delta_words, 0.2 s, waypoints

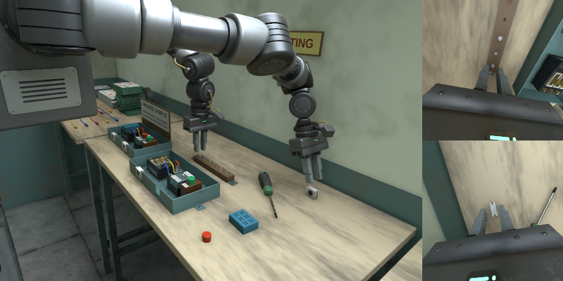R 301 387 714, 20 94 -29, -83 0 -56, 28. L -33 395 936, 0 100 0, -81 0 -59, 18. Camera 1272, 1 36 93, 100 -2 0

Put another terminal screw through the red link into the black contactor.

R right 0 tipaway 0 L down 3
